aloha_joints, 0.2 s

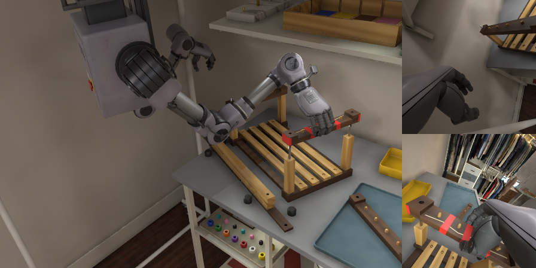R joints 31 -13 88 -53 -104 78, 556 -292 252, 18 -3 -98, 2 -100 4, 34, tips 15 22 124, 23 71 126, 5 71 125, -13 71 122, -33 71 109. L joints 6 9 139 -4 -104 -17, 417 347 273, 6 37 -93, -99 16 0, 39, tips 15 -20 124, 23 -73 126, 5 -74 125, -13 -73 121, -34 -74 110. Torso joints 689. Base. Camera -150 -1113 924, 28 80 -54, 91 -39 -11
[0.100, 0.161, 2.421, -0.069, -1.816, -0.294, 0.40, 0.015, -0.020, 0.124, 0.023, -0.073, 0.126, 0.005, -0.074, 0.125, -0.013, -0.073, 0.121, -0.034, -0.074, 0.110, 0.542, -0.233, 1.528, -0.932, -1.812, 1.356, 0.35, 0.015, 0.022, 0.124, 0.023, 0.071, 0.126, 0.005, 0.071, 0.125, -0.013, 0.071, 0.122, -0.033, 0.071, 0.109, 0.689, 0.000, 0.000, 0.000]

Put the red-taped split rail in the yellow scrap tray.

[0.101, 0.160, 2.421, -0.069, -1.816, -0.294, 0.41, 0.015, -0.020, 0.124, 0.022, -0.074, 0.125, 0.005, -0.074, 0.125, -0.013, -0.074, 0.121, -0.034, -0.074, 0.110, 0.543, -0.233, 1.528, -0.932, -1.812, 1.356, 0.20, 0.018, 0.056, 0.112, 0.021, 0.051, 0.120, 0.005, 0.063, 0.122, -0.013, 0.067, 0.121, -0.034, 0.069, 0.109, 0.689, 0.000, 0.000, 0.000]
